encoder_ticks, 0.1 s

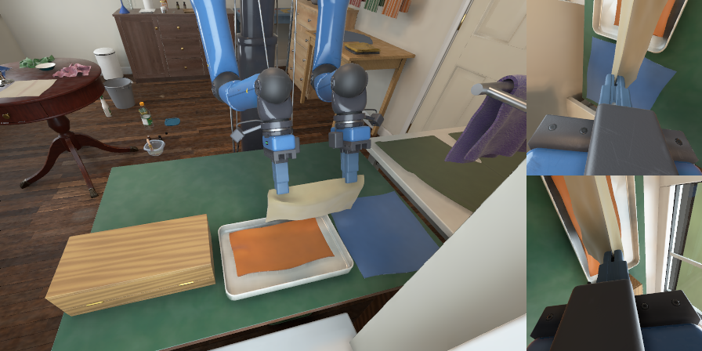R joints -12 21 97 -6 -89 -79, 641 -122 173, 49 0 -87, 87 -1 49, 2. L joints -19 24 92 -9 -88 -73, 643 54 174, 49 0 -87, -87 1 -49, 2. Torso joints 675. Base. Camera 1011 -275 569, -71 21 -67, 25 97 3
1913,2284,3152,1981,1036,1151,2,1826,2319,3098,1944,1045,1216,2,675,0,0,2048

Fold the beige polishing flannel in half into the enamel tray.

1951,2318,3098,1997,1061,1120,0,1809,2373,3007,1936,1081,1237,0,675,0,0,2048
